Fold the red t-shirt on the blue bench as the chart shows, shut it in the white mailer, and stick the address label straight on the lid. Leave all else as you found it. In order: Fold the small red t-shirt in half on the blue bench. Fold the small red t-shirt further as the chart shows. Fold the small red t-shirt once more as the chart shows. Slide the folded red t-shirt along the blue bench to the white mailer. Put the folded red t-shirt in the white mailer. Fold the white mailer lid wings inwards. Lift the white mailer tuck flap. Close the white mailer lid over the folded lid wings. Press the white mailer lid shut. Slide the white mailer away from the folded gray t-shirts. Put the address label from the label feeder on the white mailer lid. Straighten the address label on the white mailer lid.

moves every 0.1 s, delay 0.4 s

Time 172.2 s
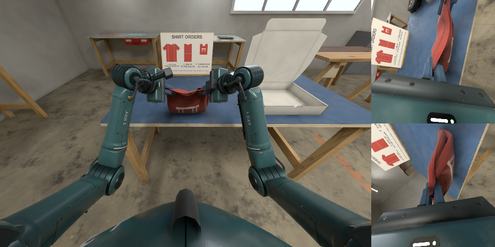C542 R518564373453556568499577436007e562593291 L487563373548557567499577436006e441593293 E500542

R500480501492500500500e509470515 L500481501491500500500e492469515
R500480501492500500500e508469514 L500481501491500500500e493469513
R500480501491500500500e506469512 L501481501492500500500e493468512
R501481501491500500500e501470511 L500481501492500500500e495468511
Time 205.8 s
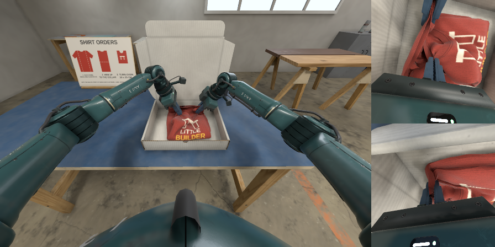C542 R517599382453585523500526403007e581561306 L493594375541591507500508400003e428555310 E500542

L495501506503500499500
L494502506503500499500
L494503505503500499500
L494503504503500499500
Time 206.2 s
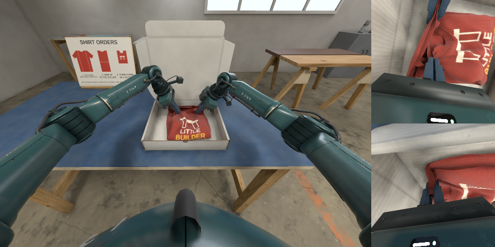C542 R517599382453585523500526403007e581561306 L491594378542590512500513401003e427555309 E500542

L494503503503500500500
L496503503502500500500
L497503502
L498501501501500500500
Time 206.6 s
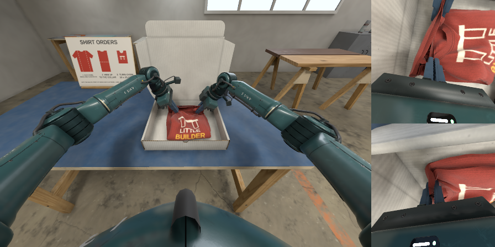C542 R517599382453585523500526403007e581561306 L488595380543589516500518402003e425556309 E500542

hold
L499500500
hold
hold
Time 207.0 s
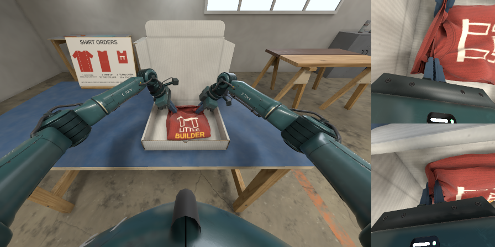C542 R516599382453585523500526403007e581561306 L487596381544588518500520402003e423557308 E500542

hold
L500501501
L500501503
L501502503501500499500
L501502504
L501504504
L502503505502500500500
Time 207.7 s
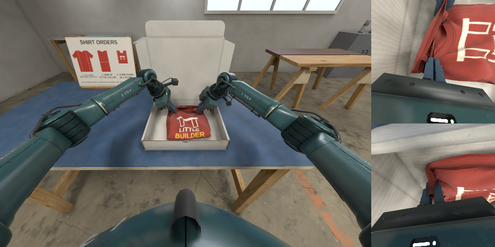C542 R516599382453585523500526403007e581561306 L486596381544588519500521402003e423557308 E500542

L502503505
L501503504501499499500
L501503503
L500502502501500500500
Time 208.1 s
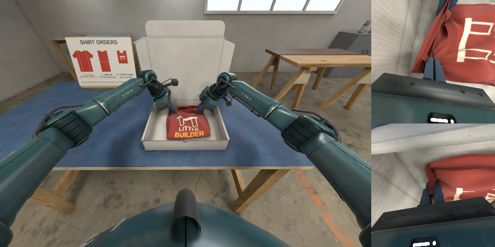C542 R517599382453585523500526403007e581561306 L487597383545587519500522402003e424558308 E500542

L500501502
hold
hold
L500500500
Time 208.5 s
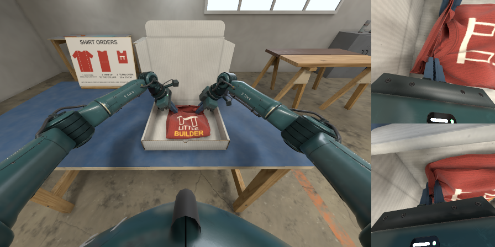C542 R517599382453585523500526403007e581561306 L487599384545587521501523403003e425558308 E500542

L500500500500500500510
L500500500500500500504
R500501501501500500504 L500501501501500500506
L501501501502500500500
R500502502501500500510 L500501502502500500514
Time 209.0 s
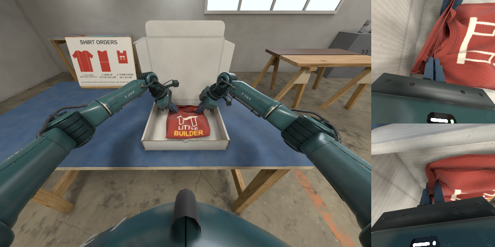C542 R517599382453585523500526403007e581561306 L488599385545587521500524403003e426558309 E500542

R500501504 L500500503502500500500
R500501505501500500508 L500500504502500500507
R500500506502501500500 L501500505503500500500
R500500508504501500505 L500500506504500500505
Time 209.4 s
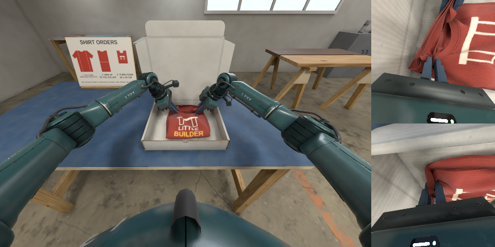C542 R517599382453585524500527404011e581561306 L488599385545586523500525403010e425559308 E500542

R500499513506500500500 L500499508506500500500
R500499516508500500503 L499497510508500499503
R501497514507500500500 L498496508507500499500
R502496508506500500500 L498495505506500500500
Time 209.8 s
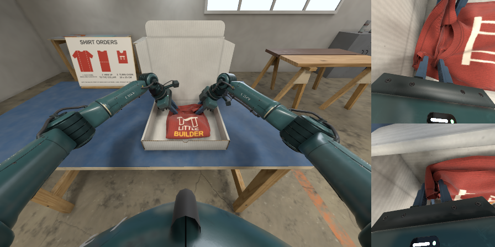C542 R517599384453585525500529404027e580561306 L488599387545585526500529404025e425559308 E500542

R503492504 L498492503
R504489501 L497489501
R504485500 L495486500
R505484500 L495486500
